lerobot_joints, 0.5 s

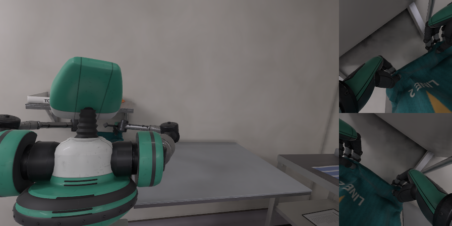R joints 108 32 -100 82 29 -41 83, 765 -78 935, 51 16 -84, 85 3 52, 3, tips 13 43 123, 25 58 126, 4 63 127, -12 57 120, -28 54 109. L joints 112 32 -106 81 31 -32 81, 766 75 936, 51 -19 -84, -83 14 -54, 0, tips 23 -46 122, 15 -60 126, 3 -54 125, -12 -49 122, -28 -52 109. Torso joints 157. Base. Camera -538 -99 1354, 95 -26 -19, -25 -96 9
{"right_j1.pos": 108.2, "right_j2.pos": 32.3, "right_j3.pos": -99.8, "right_j4.pos": 81.5, "right_j5.pos": 29.4, "right_j6.pos": -40.7, "right_j7.pos": 82.7, "right_grip.pos": 3, "right_thumb_x.pos": 13.0, "right_thumb_y.pos": 42.9, "right_thumb_z.pos": 122.6, "right_index_x.pos": 24.5, "right_index_y.pos": 58.1, "right_index_z.pos": 125.8, "right_middle_x.pos": 4.0, "right_middle_y.pos": 62.7, "right_middle_z.pos": 126.8, "right_ring_x.pos": -12.4, "right_ring_y.pos": 57.3, "right_ring_z.pos": 120.4, "right_little_x.pos": -27.5, "right_little_y.pos": 54.2, "right_little_z.pos": 109.2, "left_j1.pos": 112.1, "left_j2.pos": 32.5, "left_j3.pos": -105.8, "left_j4.pos": 80.5, "left_j5.pos": 31.2, "left_j6.pos": -32.5, "left_j7.pos": 81.3, "left_grip.pos": 0, "left_thumb_x.pos": 22.8, "left_thumb_y.pos": -45.7, "left_thumb_z.pos": 121.9, "left_index_x.pos": 15.4, "left_index_y.pos": -60.5, "left_index_z.pos": 126.1, "left_middle_x.pos": 3.4, "left_middle_y.pos": -54.0, "left_middle_z.pos": 124.7, "left_ring_x.pos": -12.3, "left_ring_y.pos": -49.3, "left_ring_z.pos": 121.6, "left_little_x.pos": -27.9, "left_little_y.pos": -51.6, "left_little_z.pos": 109.5, "t1.pos": 157.4, "forward.pos": 0.0, "left.pos": 0.0, "turn_left.pos": 0.0}

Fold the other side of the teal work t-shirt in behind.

{"right_j1.pos": 109.3, "right_j2.pos": 41.0, "right_j3.pos": -97.3, "right_j4.pos": 99.6, "right_j5.pos": 19.7, "right_j6.pos": -49.7, "right_j7.pos": 89.3, "right_grip.pos": 0, "right_thumb_x.pos": 19.4, "right_thumb_y.pos": 70.6, "right_thumb_z.pos": 108.5, "right_index_x.pos": 20.2, "right_index_y.pos": 39.3, "right_index_z.pos": 117.6, "right_middle_x.pos": 4.5, "right_middle_y.pos": 49.6, "right_middle_z.pos": 121.0, "right_ring_x.pos": -11.7, "right_ring_y.pos": 56.5, "right_ring_z.pos": 120.6, "right_little_x.pos": -27.5, "right_little_y.pos": 54.2, "right_little_z.pos": 109.2, "left_j1.pos": 113.4, "left_j2.pos": 42.2, "left_j3.pos": -102.7, "left_j4.pos": 99.1, "left_j5.pos": 19.1, "left_j6.pos": -40.6, "left_j7.pos": 88.6, "left_grip.pos": 0, "left_thumb_x.pos": 19.8, "left_thumb_y.pos": -70.7, "left_thumb_z.pos": 108.0, "left_index_x.pos": 19.2, "left_index_y.pos": -37.5, "left_index_z.pos": 116.7, "left_middle_x.pos": 4.4, "left_middle_y.pos": -46.1, "left_middle_z.pos": 120.6, "left_ring_x.pos": -12.3, "left_ring_y.pos": -49.2, "left_ring_z.pos": 121.6, "left_little_x.pos": -27.8, "left_little_y.pos": -52.4, "left_little_z.pos": 109.5, "t1.pos": 156.9, "forward.pos": 0.2, "left.pos": 0.0, "turn_left.pos": 0.0}
